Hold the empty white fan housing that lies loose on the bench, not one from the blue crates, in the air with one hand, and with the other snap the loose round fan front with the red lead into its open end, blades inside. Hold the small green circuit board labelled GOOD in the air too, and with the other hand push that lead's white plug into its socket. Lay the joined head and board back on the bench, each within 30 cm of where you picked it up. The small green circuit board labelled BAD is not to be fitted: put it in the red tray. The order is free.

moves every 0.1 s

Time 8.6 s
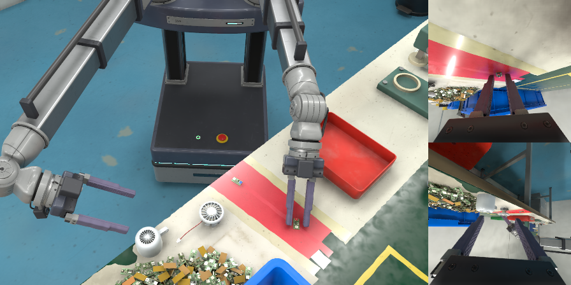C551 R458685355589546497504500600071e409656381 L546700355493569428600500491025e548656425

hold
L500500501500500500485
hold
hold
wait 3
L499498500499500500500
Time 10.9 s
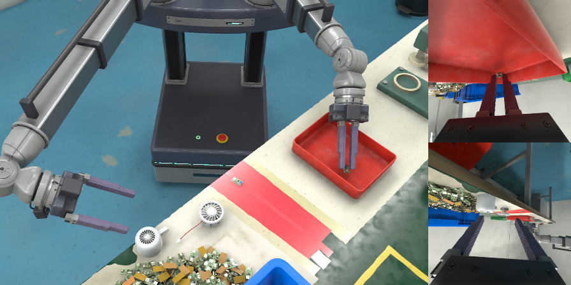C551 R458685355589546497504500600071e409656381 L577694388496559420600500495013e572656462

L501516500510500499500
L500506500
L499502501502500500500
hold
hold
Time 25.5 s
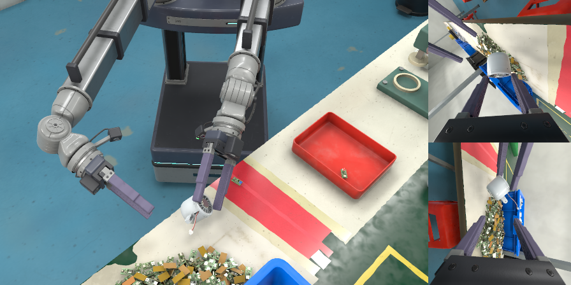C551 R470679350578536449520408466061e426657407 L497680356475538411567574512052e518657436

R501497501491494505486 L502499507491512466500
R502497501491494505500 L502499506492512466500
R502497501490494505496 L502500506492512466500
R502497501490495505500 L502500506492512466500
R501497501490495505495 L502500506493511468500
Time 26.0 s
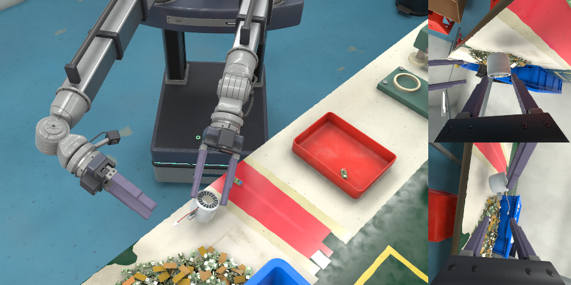C551 R470678351580535451531406483043e425656406 L498681359479539410596526488052e517656439

R501497502490495505500 L502505505496510472500
R501497502490494505495 L501510504500508477500
R502497501490495504500 L501515502505505485500
R502497501491495504500 L500518501508502492500
R501498501492496503500 L500514500507500498500
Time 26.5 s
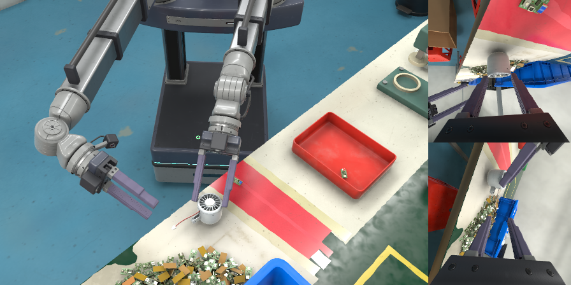C551 R471678351582534453538408501037e425656405 L498687360482548414598499479052e515656438

R501498501494497503500 L500508500505500500500
L500503501502500500500
R501498501499499501497
R500499500500500500497
R500499500500500500497
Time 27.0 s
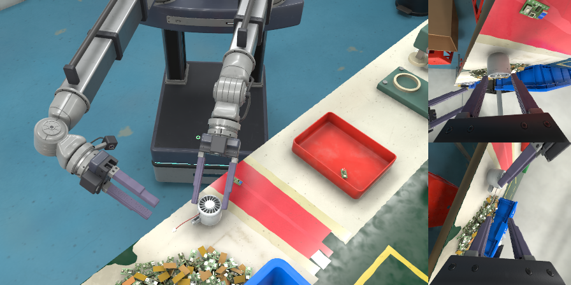C551 R471677351582533453540409505037e425656405 L498688360482551416598500479052e515656437

R500499500500500500497
hold
hold
L501500500500500500512
hold
hold
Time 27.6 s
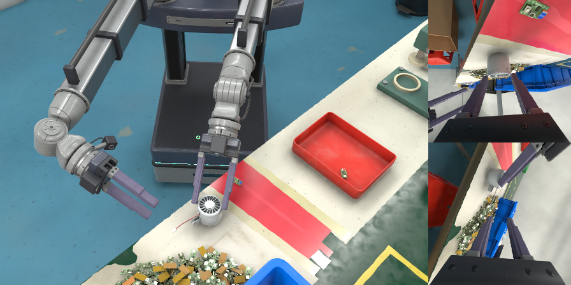C551 R471677351582533453540409505034e425656405 L498688360482551416598500479052e515656437

hold
hold
hold
L500495502498499501500
L501488503494497501500
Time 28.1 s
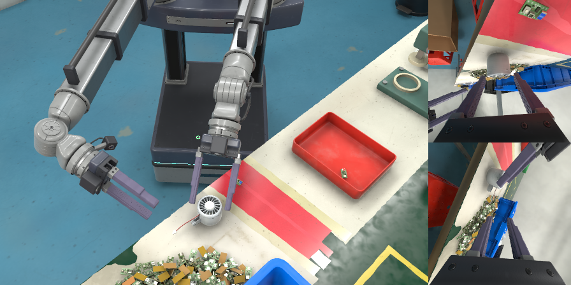C551 R471677351582533453540409505034e425656405 L498688360482551416598500479064e515656437

L503486508493492501492
L505488514494485501500
L507491519496479501485
L509495523498472500500
L512498527499466500480
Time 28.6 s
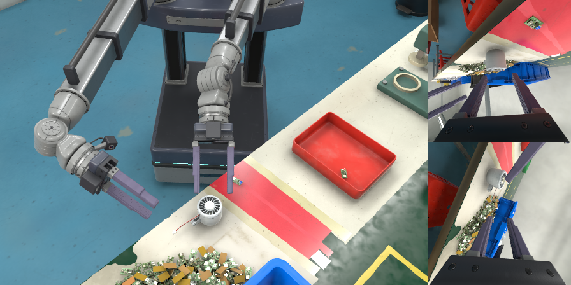C551 R471677351582533453540409505034e425656405 L501684366505544410600500505053e506656446

L513500530500463500500
L514500531500462500490
L514501531501461500500
L514502530501462500495
L512508528503465503500
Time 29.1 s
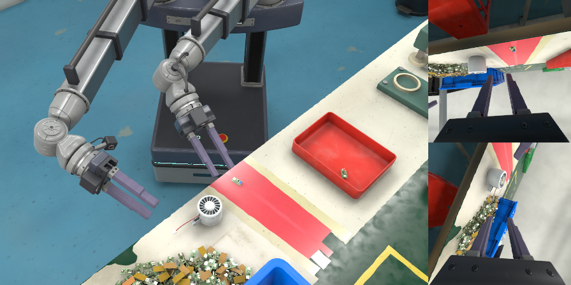C551 R471677351582533453540409505034e425656405 L507684380554545429579500561029e485656447

L511514524506470505500
L508520516508480508500
L504521508508489509500
L502515504
L501507501503499503500
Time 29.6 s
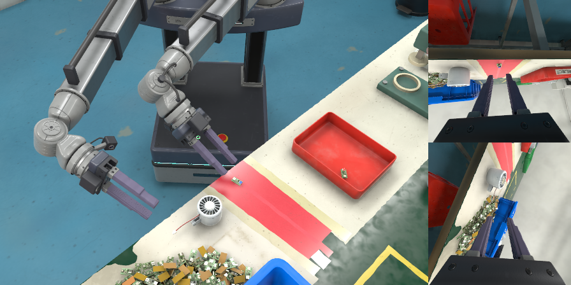C551 R471677351582533453540409505034e425656405 L510692387567557453558500582029e480656439

hold
hold
hold
L503502499500500501497
L507505496501500503496
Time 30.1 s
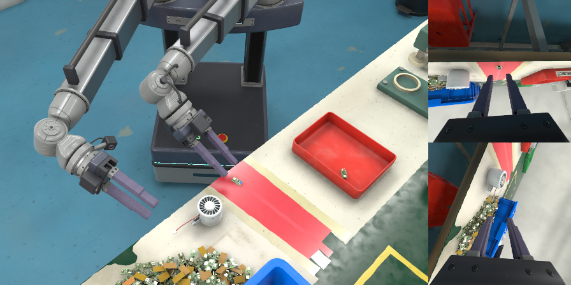C551 R471677351582533453540409505034e425656405 L510693387566558453558500582029e480656439

L511509493503500505500
L513512491504500506500
L511512492505500506500
L507511496504501505500
L503507499503501504500
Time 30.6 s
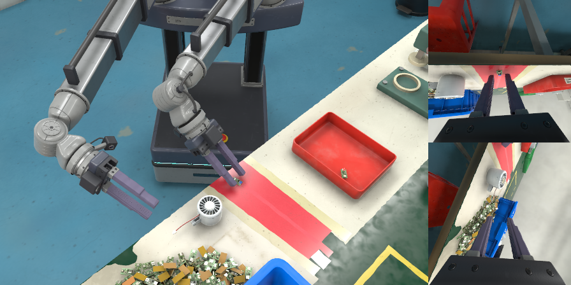C551 R471678351582533453540409505034e425656405 L515699383560568457558500581025e487656433

L501505500502500503500
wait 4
L500501501
hold
hold
L500500500
L500499501500500499485
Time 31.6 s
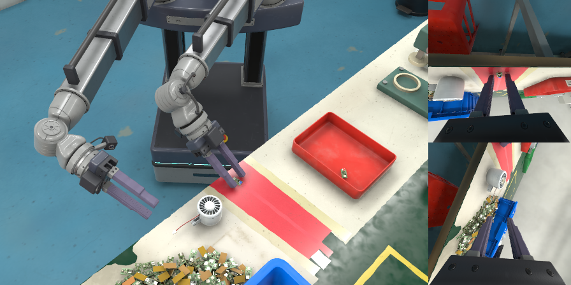C551 R471677351582533453540409505034e425656405 L515700383559569458558500582025e488656432

hold
hold
hold
L501499500499500500500
hold
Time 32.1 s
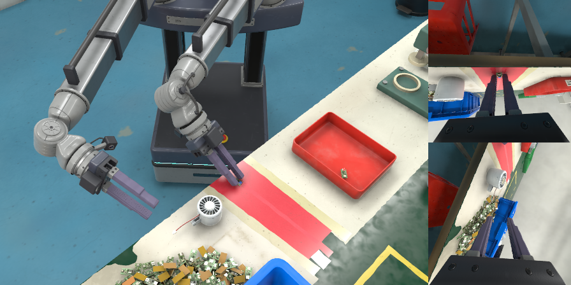C551 R471677351582533453540409505034e425656405 L515700383559569458558500582013e488656433

L501497500499500499500
L500489501496500495497
L499479501492500490500
R502498500499501500500 L497468499485500488500
L495462496478499490500
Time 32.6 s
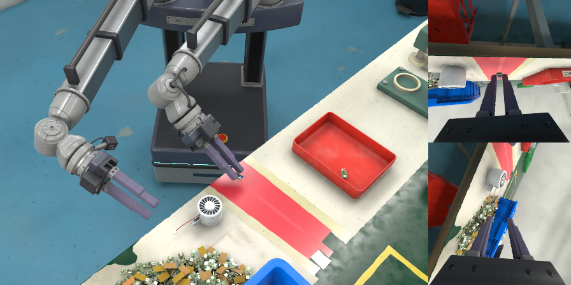C551 R471677351582533453540409505034e425656405 L515691383566556450558504581012e485656436

R503498500498501500500 L490469491472498502500
R502498500 L486482488469499516500
R503498500498500500500 L484492484468500527500
R503498499 L484495484469501532500
R503498499498500500500 L483496483472502535500
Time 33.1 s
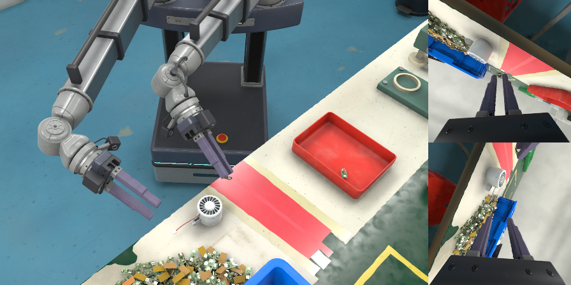C551 R472677351581532452541409507034e426656406 L508685377554545429548553570012e486656444

L483496483475502537500
R502498500499501501500 L483496483479502539500
R502498500499501501500 L483495483482502541500
R503498500498501501500 L483496483485503543500
R502498499 L484495484489503543500
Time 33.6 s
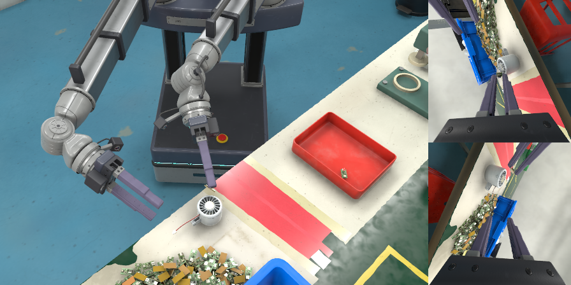C551 R473677350581532450541409509034e427657406 L500684369523543413500590544012e496657447

R502498499 L483496483492503544500
R502498499499500500500 L483495483495503545500
R503498500498501500500 L483496483499503546500
R503498500 L484495484502504545500
R503498500498501501500 L483495484506504543500
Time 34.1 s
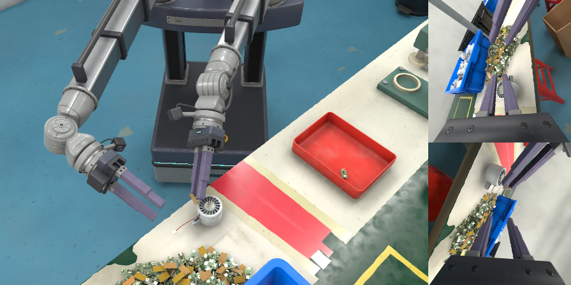C551 R474676350580531449542410510034e429656407 L491682360483541410436564541012e507656441

R502498499 L484495484508504542500
R502498500 L483496484512504542500
R502498500499500500500 L483495484516504542500
R503498500 L482495484519505542500
R503498500498501501500 L482494484522505540500
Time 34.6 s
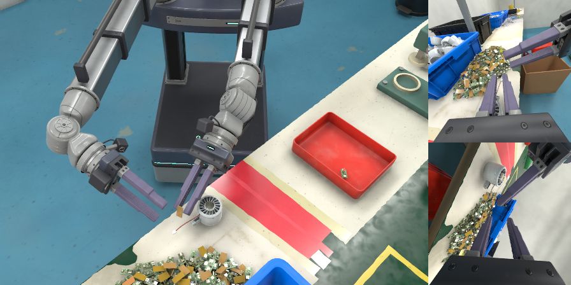C551 R475676349579531448543410512034e430656407 L483681352451539422415499553012e517656427

R502498500 L485494486520504533500
R501498500 L489495490516503523500
L494496496509502513500
hold
hold
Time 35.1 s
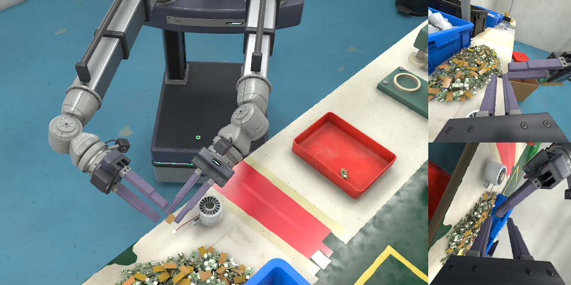C551 R476676349579531447543411513034e431656407 L480680348437537431422466553012e522656416

hold
L500499500
hold
R501499500
R502500499
R505502497501499501500
R506503495501499502500
R508503494501499502500
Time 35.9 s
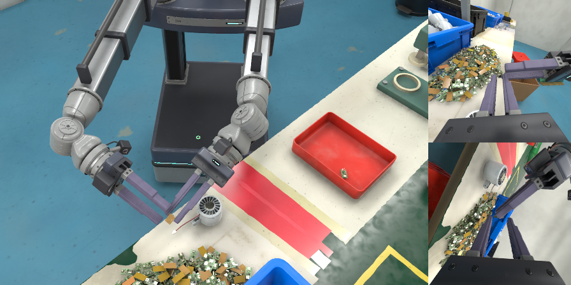C551 R477677348579532448544411512034e432656405 L480680348437537431422466553012e522656416

R508503494501500502500
R507502496
R506501497501500501500 L500498501
hold
hold
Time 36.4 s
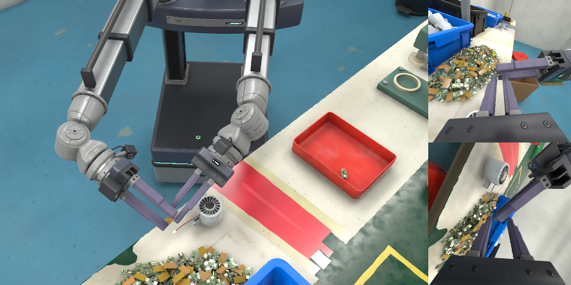C551 R480678345578535448546412511034e435656403 L480680348437537431422466553012e522656416

R500499501 L500499501
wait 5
L500498502
hold
hold
hold
hold
R500498500500500500466
hold
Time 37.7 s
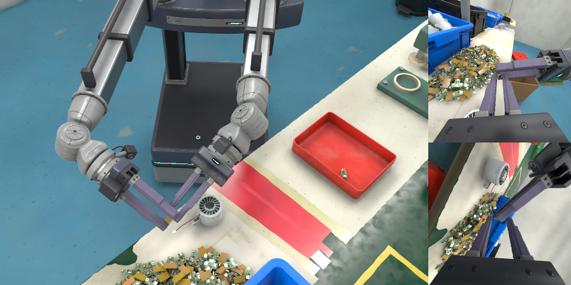C551 R480678345578535448546412511034e435656403 L479679349437536431422466553012e522656417

hold
R500498501
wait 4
L501499500
hold
hold
hold
L500499500500500500509
hold
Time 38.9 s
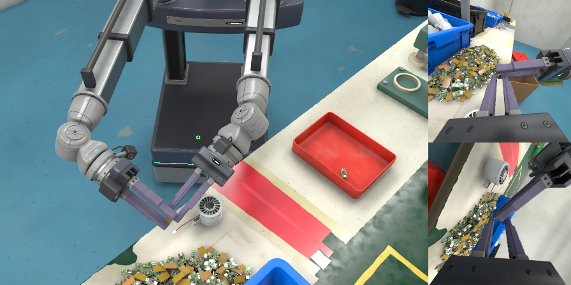C551 R480678345578535448546412511024e435656403 L480679349437536431422466553012e522656416

hold
hold
hold
R500498501500500500500
L501498502
R498497501499500499500 L504497505499500500500
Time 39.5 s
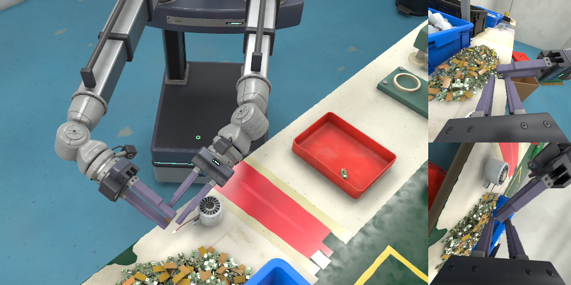C551 R480678345578534448546412511024e434656403 L480680348437537431422466553021e522656416

R496496501 L507495509496501499500
R493496501500501498500 L509494510489506492500
R492496500502501497500 L508496509482511483500
R493499499506503496500 L506499505475516473500
R495502498509504496500 L503502502470519467500
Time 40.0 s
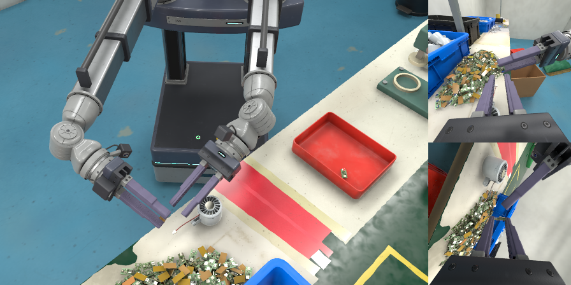C551 R477677345579533448543410508024e432656403 L483678352436535432426493567021e526656420

R496505497511506496500 L501503499468521464500
R496505497511506496500 L500504499467521463500
R497506497511506496500 L500504499467522463500
R497506497511506496500 L500504500467522464500
R498506497511506496500 L501504499467523464500
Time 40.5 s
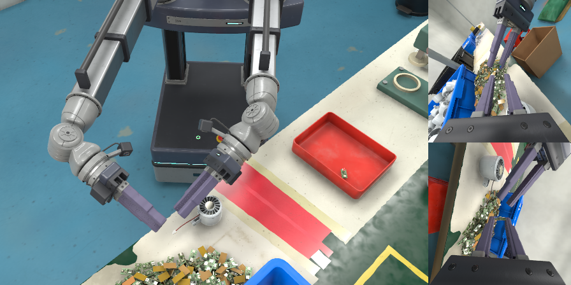C551 R475680344576538447537408487024e432656402 L483681351434538435470566569021e527656417

R497506497511506496500 L501503499466523465497
R497506498511506496500 L501503499466524465500
R497505497511507496500 L500504500466524465500
R497505497511507496500 L500504500466524466500
R497505497511507496500 L500503500466524466500
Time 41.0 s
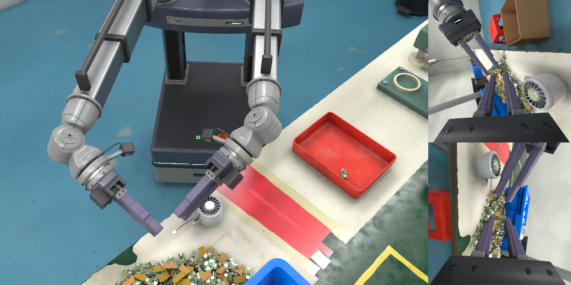C551 R474683342573543446528410467024e432656401 L483683351433542439537590521018e528656414

R497506497511507496500 L500503499465525467500
R497505498511507496500 L501504499465526467500
R497505498511507496500 L501504499466526468500
R497505497511507496500 L501504499465526468500
R498505497511507496500 L500503499465526469500
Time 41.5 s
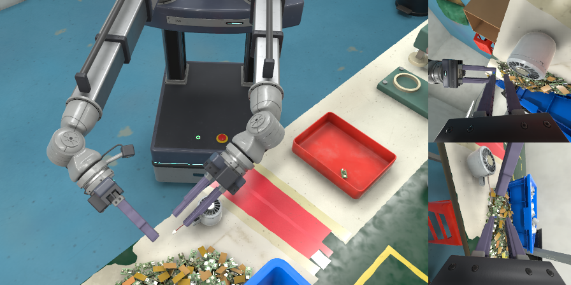C551 R472686340570548446517416448024e432656399 L483685350431545443572551453018e529656411

R498505497510507496500 L500503499467525470500
R498503498508506497500 L501502500472521476500
R498502499506504498500 L501501500480515483500
L500500501489508491500
hold
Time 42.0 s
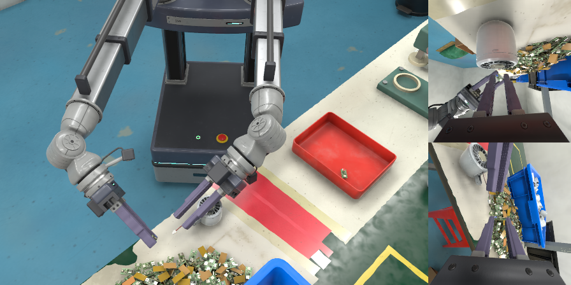C551 R471689339567551447508423437024e433656398 L484686350431548446562501421018e529656409

R500499501500501500500 L500499501
hold
hold
hold
L499502500501500499500
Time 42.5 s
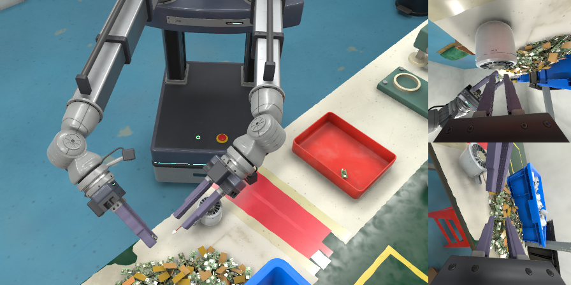C551 R471689339567551446508423437024e433656398 L484687350431548446562500421018e529656409

L499505500502500498497
L498509499503501496500
L498512498504501494500
L497512497504501494500
L496509497503500496500
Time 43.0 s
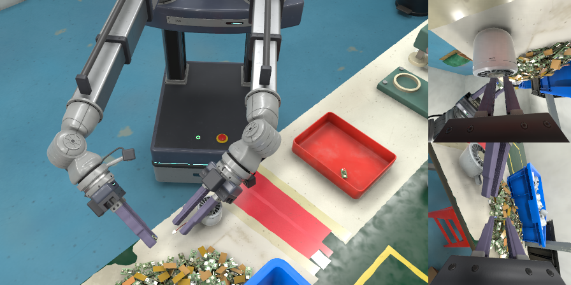C551 R471689339567551446508423437024e433656398 L483692348434556449561500421015e526656406

L496505498502500497500
L497503499
L498501500501500499500
hold
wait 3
L501499500
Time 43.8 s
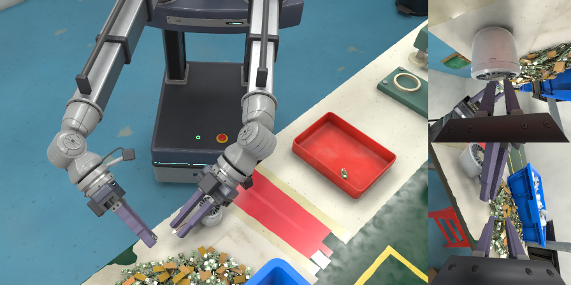C551 R471689339567551446508423437024e433656398 L481693348435558450561500421015e524656404

L501499500500500500485
hold
hold
hold
hold
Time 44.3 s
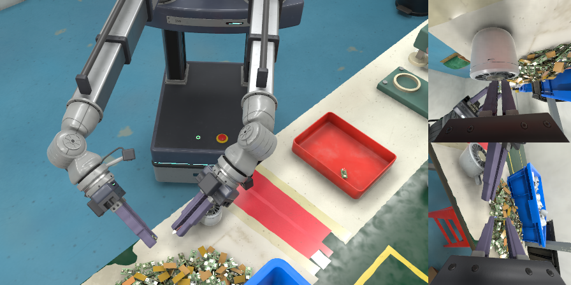C551 R471689339567551446508423437024e433656398 L482693348436558451561500421006e524656404

hold
L500499501499500499500
R501499501 L501499501496501497500
R502501502501500501500 L501498500491503494500
R505503504502500501500 L501496500484506489500
R506505505503500502500 L500495500479508484500
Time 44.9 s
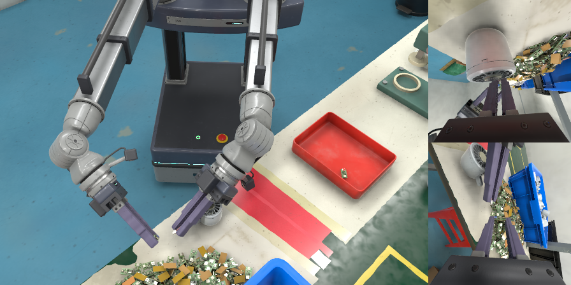C551 R472690340567552447509424436024e434656398 L482693347438558447557487419006e523656406

R507506506503500502500 L501494501476508480500
R506506506503501502500 L501494500476508479500
R506505506503501502500 L501494500476508477500
R506503505 L501493500477508476500
R506501505 L501494500480507477500
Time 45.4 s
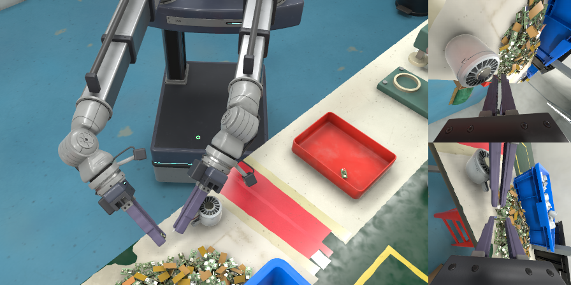C551 R475692342564557449510428432024e438656399 L482691347450555433533440427006e518656414

R506498505 L500494500483506479500
R506497505499500499500 L500495500489504486500
R506496505 L500497501494502493500
R505496504499500499500 L501498501
R503497503 L500498501499500499500
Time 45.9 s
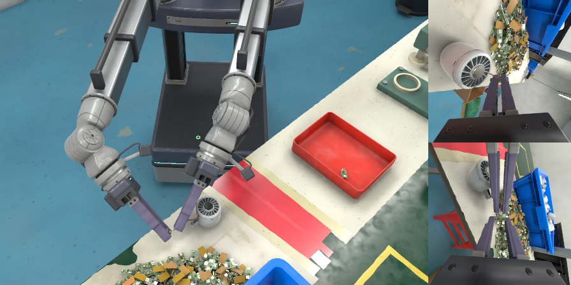C551 R478692344565556448510427433024e440656402 L482689347457552427514423437006e514656418

hold
hold
hold
L500500500
hold
L499500500
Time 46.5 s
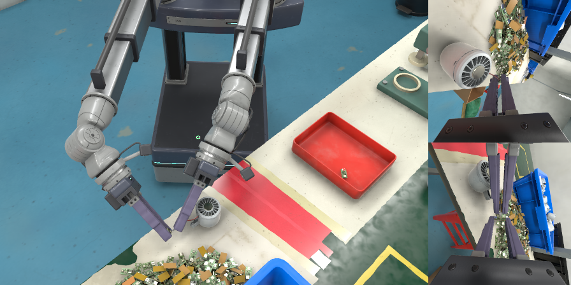C551 R478692344565556448509427433024e440656402 L482690347457553426513423437006e514656418

L499499500500500500500
hold
hold
L501499501
hold
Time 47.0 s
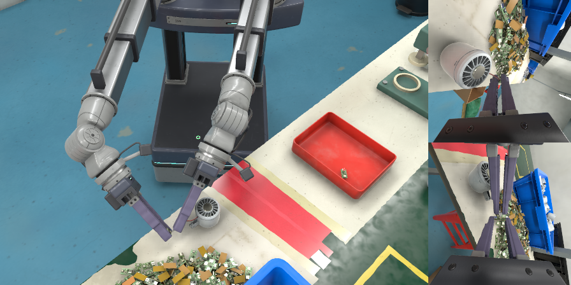C551 R478692344565556448509427433024e440656402 L482690347457553427513423437006e514656417

hold
hold
L499499501
hold
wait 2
L499499500
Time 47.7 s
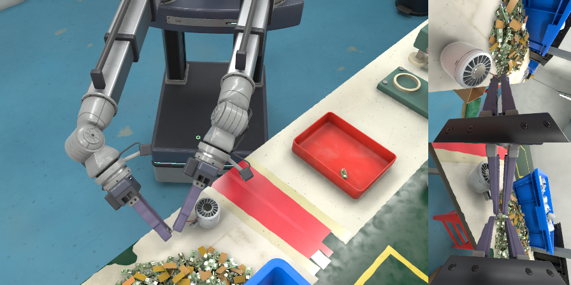C551 R478692344565556448509427433024e440656402 L482690347457553427513423437006e513656418

L498499499500500500500
hold
hold
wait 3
R502498502 L500499500
R503497502 L499498500
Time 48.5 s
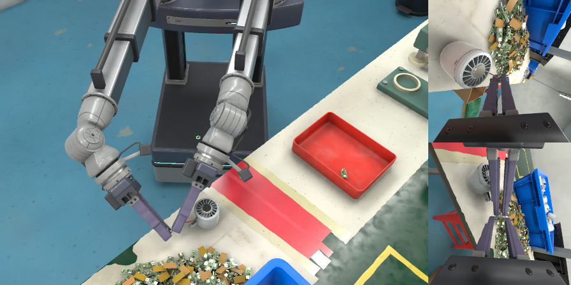C551 R478692344565556448509427433024e440656402 L481690347457553427513423437006e513656417

R503497503500500499500 L498498499
R504497504 L497497499
R505497504 L496498499499501501500
R506497505499499499500 L496498498
R507497506 L495497497
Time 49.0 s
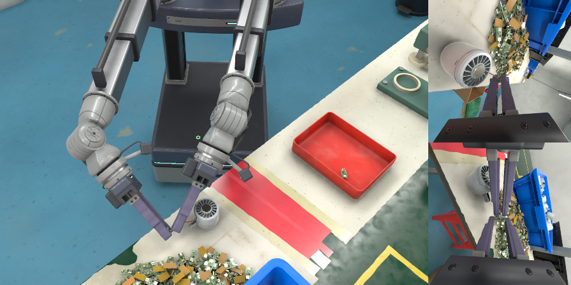C551 R478691345564555447508426433024e440656403 L481690347457553427513423437006e513656417

R508496506 L494497497
R508497506500498498500
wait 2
R506498505 L495498497
R505499504501498499500 L496499498
R503499502 L498499498
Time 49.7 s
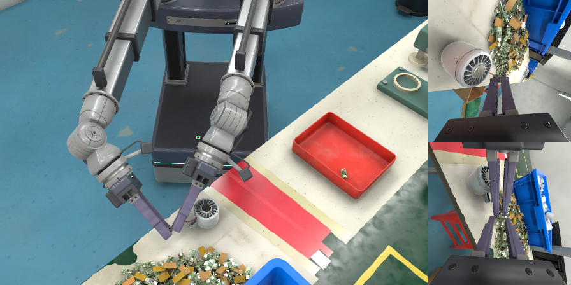C551 R478691345564555447508426433024e440657403 L481689347457552426513423438006e513657417

R502499501501498500500 L499499498500500500500
R500500500 L500499499
R499500500 L500499500500500500500
L501499500
L501499501500500500500
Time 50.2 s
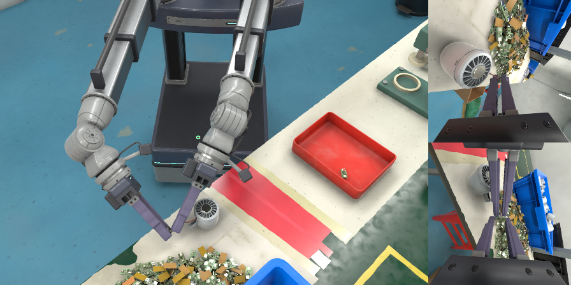C551 R478691344565555448509426433024e440657402 L481690347457553427513423437006e513657417

hold
R499499500
hold
R499499500
R500499501 L501499500
R500499501500501500511
hold
R500499501500500500500
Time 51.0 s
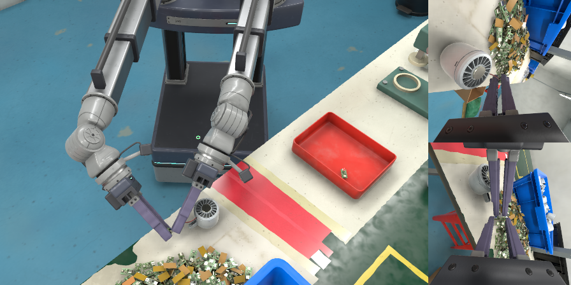C551 R478691344565555448509427433029e440657402 L481690346457553427513424437006e513657417

hold
L499499501
hold
R499497502
R497496503499500499500
R494493506498500498500 L500499501501500501500
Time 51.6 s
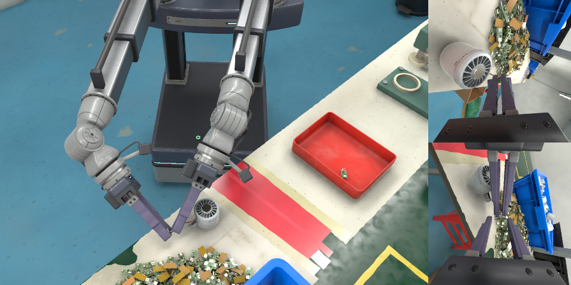C551 R478691345565555448509426433035e439657403 L481690346457553427513424437006e513657417

R491490508497500497500 L500500501502499503500
R488488511497500496500 L500502501508497508500
R487488512497500495500 L500505502515495516500
R485488513497500495500 L500508502522492523500
R484489513496500496500 L500509502526491525500
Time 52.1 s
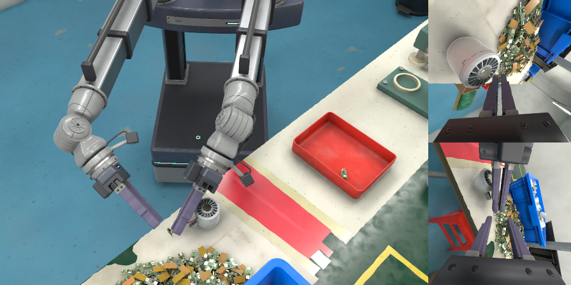C551 R472687349569548446504423436035e433656409 L481692347451557433530439426006e516656413

R483488514496500496500 L499509502529489525500
R483488514497500496500 L499509502531489523500
R484489514497500496500 L499509502529489519500
R483489514497500496500 L500509501524491513500
R485490513497500497500 L500508502517494507500
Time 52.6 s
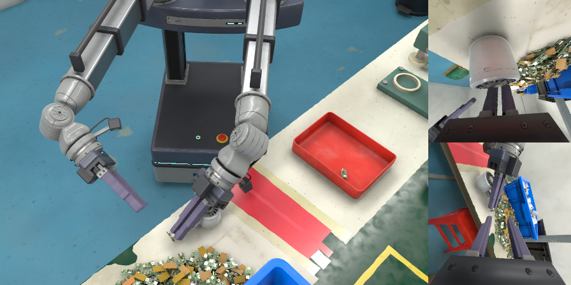C551 R465683355571541443499420440035e425656416 L481696347441563450556488418006e521656402

R488492510498500498500 L500506501510497502500
R493494506 L500503501
R497497503499500499500 L500501501501500499500
R500498501
hold
